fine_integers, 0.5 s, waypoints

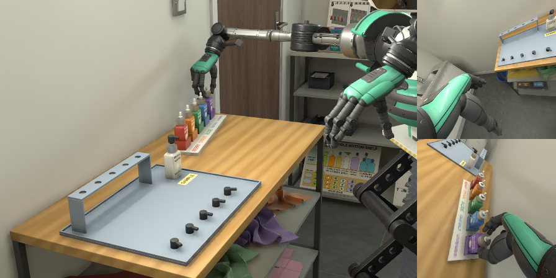R 509 -620 109, 0 0 -100, 77 64 0, 37, tips 15 21 124, 23 73 125, 6 73 125, -9 40 66, -21 39 60. L 371 364 274, 0 0 -100, -100 0 0, 96, tips 15 12 123, 21 -106 124, 4 -106 125, -13 -107 122, -28 -104 102. Base. Camera 796 1288 636, -14 -93 -34, -99 16 -3
50875,-61952,10873,-13332,-28403,21,3746,1543,2078,12426,2332,7318,12531,592,7331,12546,-947,4014,6569,-2096,3926,5954,37108,36371,27383,22197,-22214,-9,9600,1503,1199,12308,2111,-10566,12423,395,-10620,12530,-1256,-10690,12154,-2814,-10439,10221,0,0,0

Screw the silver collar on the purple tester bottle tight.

50723,-62102,10804,-13371,-28350,109,2914,1543,2578,12426,2332,6818,12531,592,6831,12546,-948,4015,6569,-2074,3928,5973,37021,36351,27441,22198,-22215,-2,9600,1502,1199,12308,2112,-10566,12423,395,-10620,12530,-1256,-10691,12154,-2815,-10439,10221,-11,-13,3
